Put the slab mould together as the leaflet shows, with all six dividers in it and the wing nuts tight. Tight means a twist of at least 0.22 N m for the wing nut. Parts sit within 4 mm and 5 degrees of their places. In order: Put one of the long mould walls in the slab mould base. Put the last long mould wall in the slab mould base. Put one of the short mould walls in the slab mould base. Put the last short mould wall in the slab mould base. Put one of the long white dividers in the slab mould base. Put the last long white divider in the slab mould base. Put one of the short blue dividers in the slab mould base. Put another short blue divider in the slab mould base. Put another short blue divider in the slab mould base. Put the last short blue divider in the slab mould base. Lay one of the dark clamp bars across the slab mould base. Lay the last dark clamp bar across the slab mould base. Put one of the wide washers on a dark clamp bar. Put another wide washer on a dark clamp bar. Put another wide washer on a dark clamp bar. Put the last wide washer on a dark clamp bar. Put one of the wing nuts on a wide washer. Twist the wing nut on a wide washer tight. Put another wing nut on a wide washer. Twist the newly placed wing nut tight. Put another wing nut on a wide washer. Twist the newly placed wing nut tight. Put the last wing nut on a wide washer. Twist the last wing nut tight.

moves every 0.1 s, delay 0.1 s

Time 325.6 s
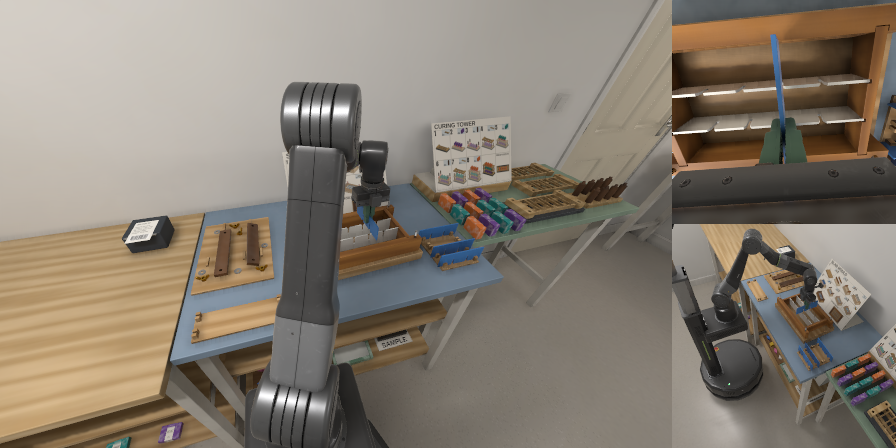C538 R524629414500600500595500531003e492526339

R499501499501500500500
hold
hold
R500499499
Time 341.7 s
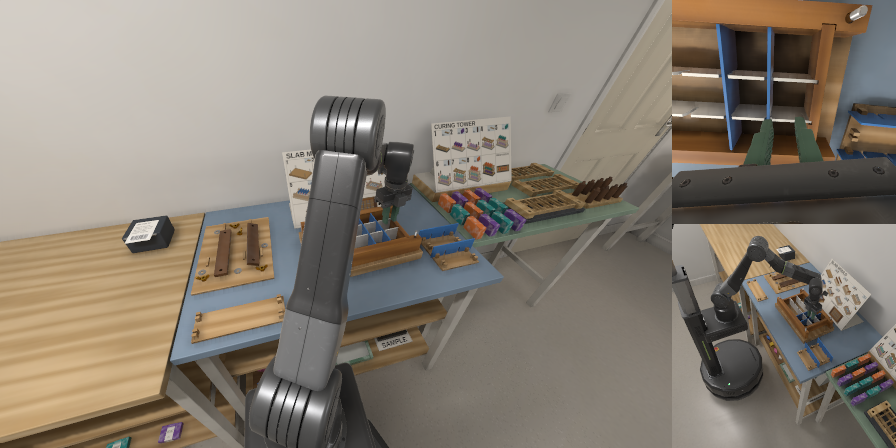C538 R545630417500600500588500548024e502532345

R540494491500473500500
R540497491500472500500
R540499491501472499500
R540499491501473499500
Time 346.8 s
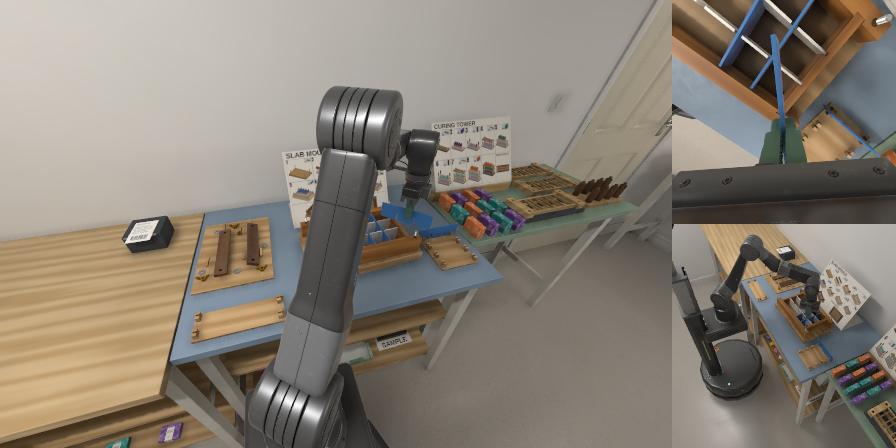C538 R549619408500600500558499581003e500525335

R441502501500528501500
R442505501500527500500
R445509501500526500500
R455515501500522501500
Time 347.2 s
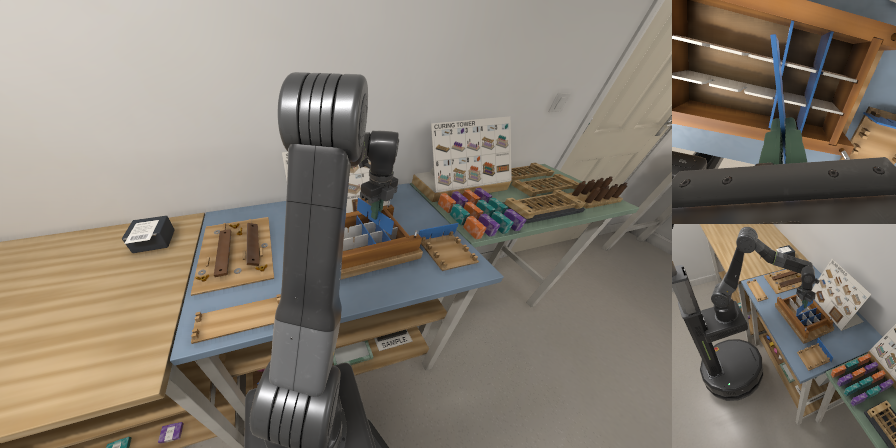C538 R526621409500600500584499554003e492522333

R467519500500516501500
R482518499500509501500
R493513499
R498506499500501500500
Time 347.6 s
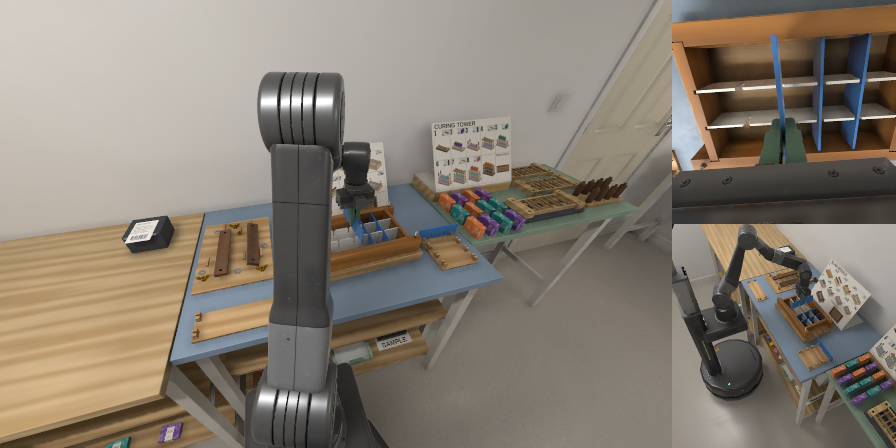C538 R511628410500600500595500532003e487523334

hold
R500499499
hold
hold
hold
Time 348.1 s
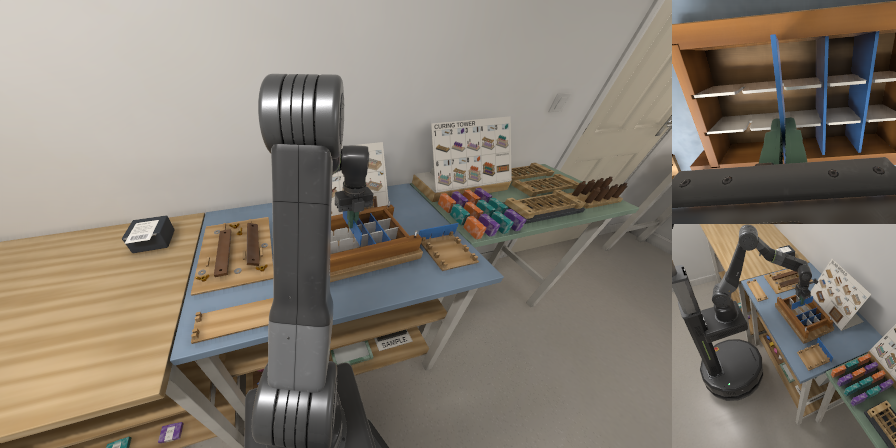C538 R511630410500600500595500531003e487523335

hold
R500500499
hold
hold
R500499498
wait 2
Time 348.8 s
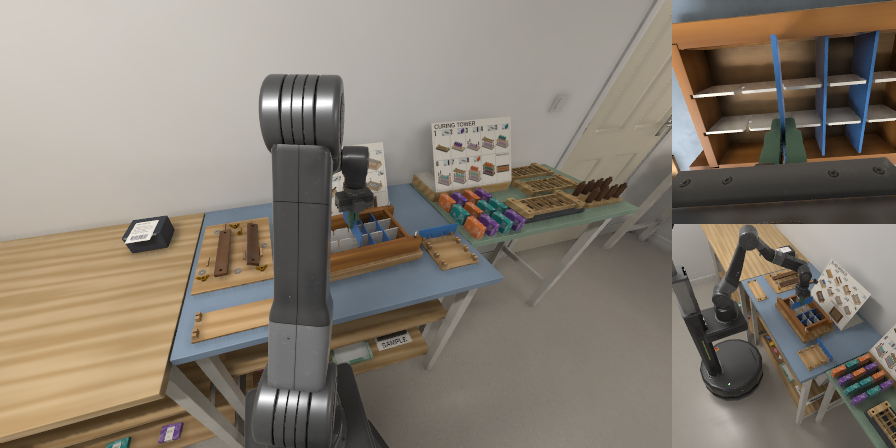C538 R511630410500600500595500531003e487523335

R500501499
R500503499
R499504499
R499504499
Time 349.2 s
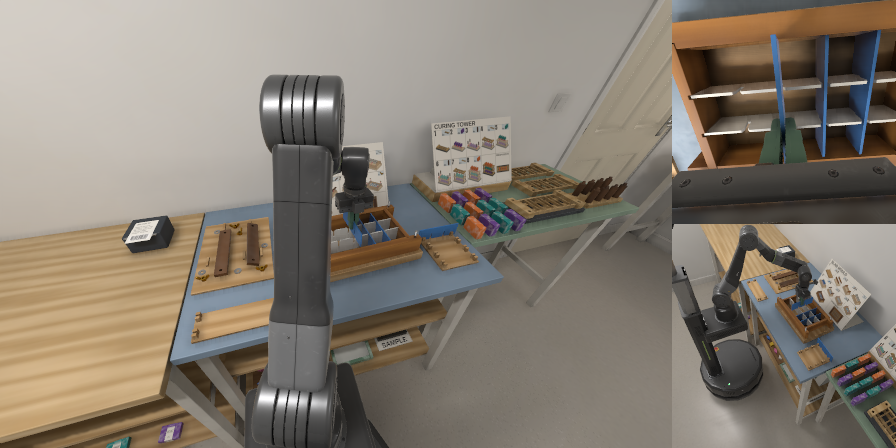C538 R511631410500600500595500531003e487523335

R500505499
R500505498
R499504498
R499504499
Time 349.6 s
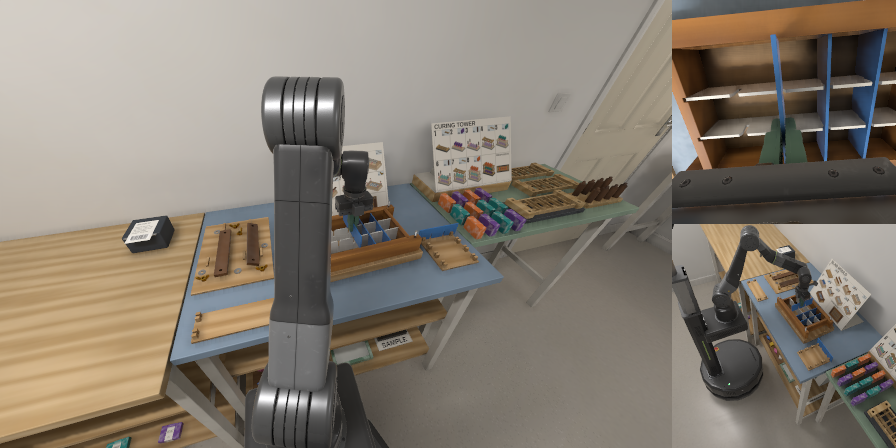C538 R511634410500600500595500531003e487524337

R500505499
R500505499
R500504499
R499504499
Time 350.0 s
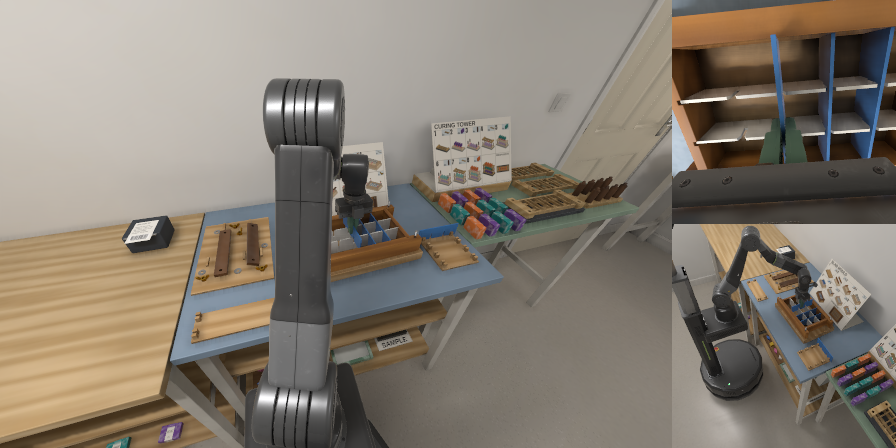C538 R511637410500600500595500531003e487525338

R499505499
R500505499
R500504499
R500504498
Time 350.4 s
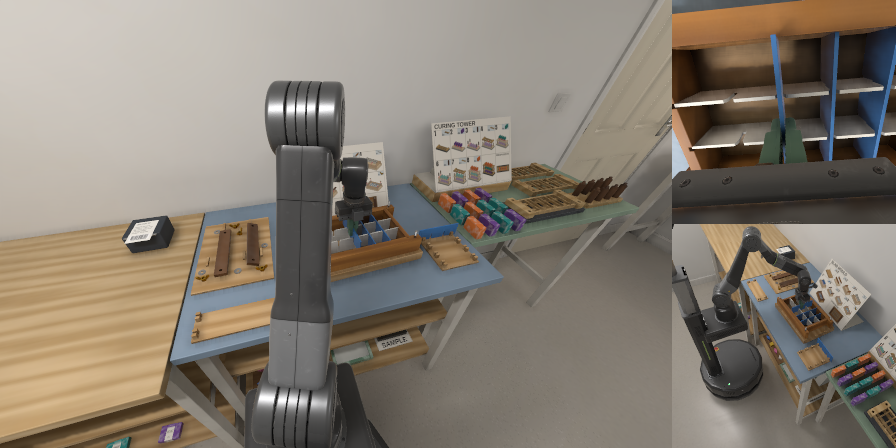C538 R511639410500600500595500531003e487526339

R499505498
R499505499
R500504499
R500504499
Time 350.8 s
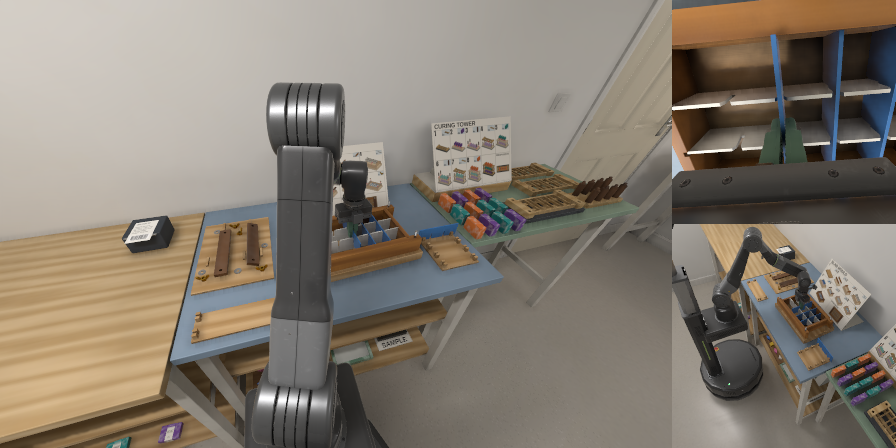C538 R511642410500600500595500531003e487526341

R500505499
R499505499
R499504498
R500504498
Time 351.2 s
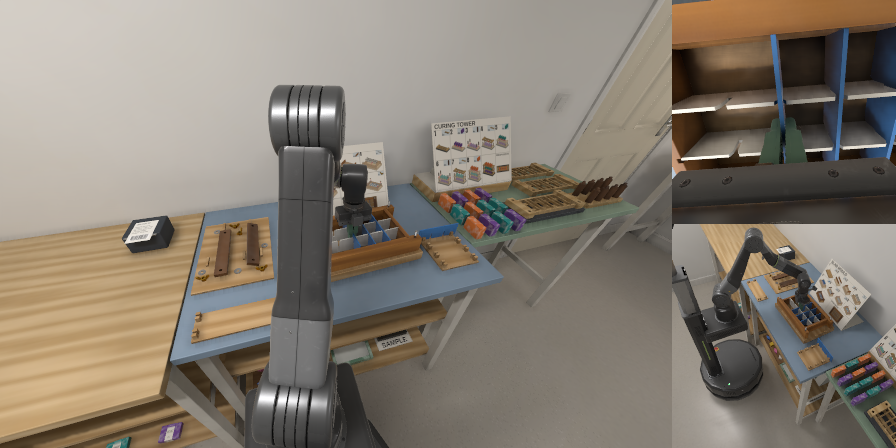C538 R511644410500600500595500531003e487527342

R500504499
hold
R500499499
hold
hold
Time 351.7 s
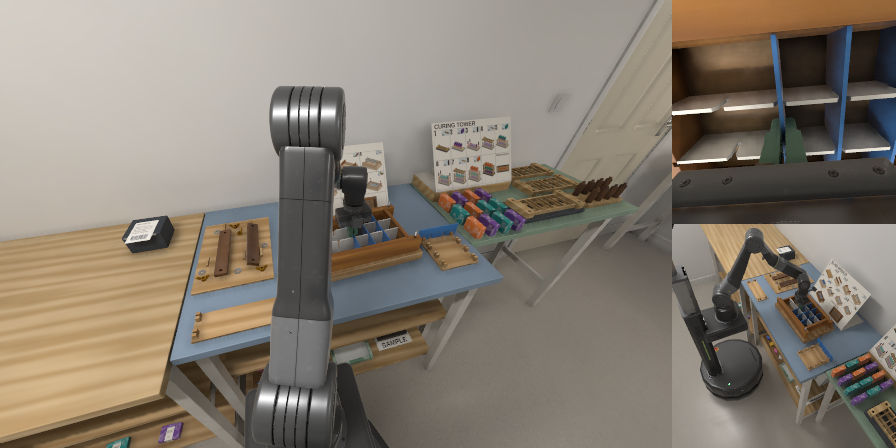C538 R511645410500600500595500531003e487528342

hold
hold
hold
R499499499500500500521
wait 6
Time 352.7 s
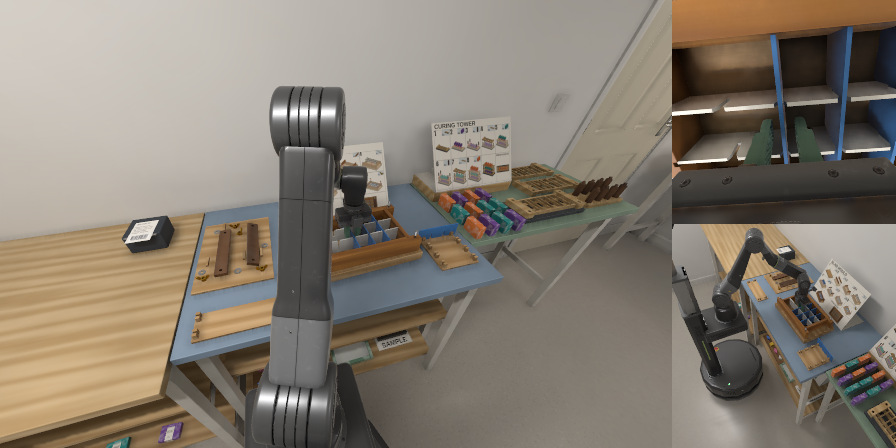C538 R511645410500600500595500531024e487528342

R500493499
R500484499
R506476500501497500500
R514472501500493500500
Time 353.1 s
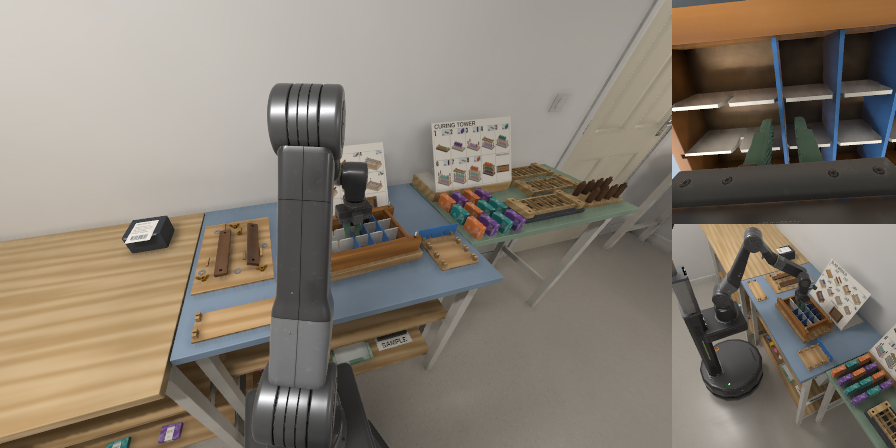C538 R512639410500600500595500533024e488526339

R529477505500485500500
R543486509500477500500
R551493510500474500500
R552496510500473500500
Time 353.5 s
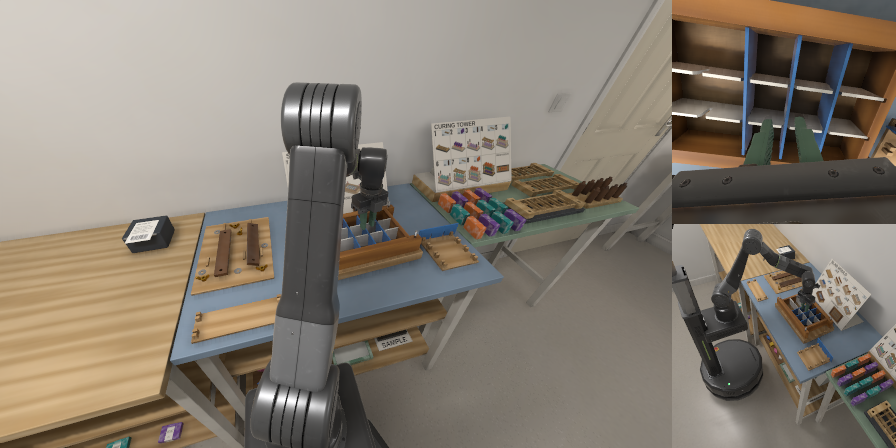C538 R527632413499600500583500556024e492526340

R552498510500473499500
R552499510501473499500
R552499510501473499500
R552499510500473499500
